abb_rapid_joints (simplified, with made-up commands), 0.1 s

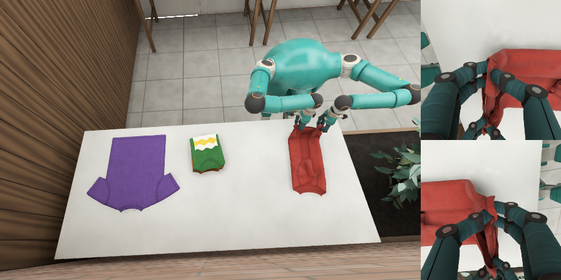R joints 134 55 -85 128 106 -79 -72, 357 -46 891, 2 0 -100, -99 13 -2, 0, tips 0 -6 143, 12 8 145, -12 7 145. L joints 127 61 -79 128 104 -83 -93, 376 75 890, 1 -2 -100, 99 -14 2, 0, tips 0 7 143, 12 -8 145, -12 -8 145. Torso joints 356. Base. Camera 923 -542 1963, -43 -1 -90, 6 100 -4
T_ROB_R: MoveAbsJ [134.3,54.7,-84.7,128.2,105.7,-78.9,-71.6], v10, fine, tool0;
T_ROB_R: g_MoveTo 0.0;
T_ROB_R: Set_thumb [0.0,-5.7,143.2];
T_ROB_R: Set_index [11.5,7.6,145.2];
T_ROB_R: Set_middle [-11.5,7.4,145.4];
T_ROB_L: MoveAbsJ [127.1,60.5,-79.0,128.0,103.9,-83.2,-92.8], v10, fine, tool0;
T_ROB_L: g_MoveTo 0.0;
T_ROB_L: Set_thumb [0.0,6.9,142.6];
T_ROB_L: Set_index [11.5,-7.9,145.0];
T_ROB_L: Set_middle [-11.5,-7.9,145.2];
Set_torso [356.1];
Set_base [0.0,0.0,0.0];

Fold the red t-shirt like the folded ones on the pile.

T_ROB_R: MoveAbsJ [134.7,56.0,-83.6,125.6,107.8,-80.5,-75.2], v150, fine, tool0;
T_ROB_R: Set_thumb [0.0,0.7,140.5];
T_ROB_R: Set_index [11.5,0.8,142.2];
T_ROB_R: Set_middle [-11.5,0.5,142.6];
T_ROB_L: MoveAbsJ [128.0,60.5,-78.0,124.9,105.7,-84.9,-95.4], v150, fine, tool0;
T_ROB_L: g_MoveTo 0.5;
T_ROB_L: Set_thumb [0.0,0.3,139.6];
T_ROB_L: Set_index [11.5,-3.4,143.5];
T_ROB_L: Set_middle [-11.5,-1.3,142.4];
Set_base [0.1,-0.3,0.0];
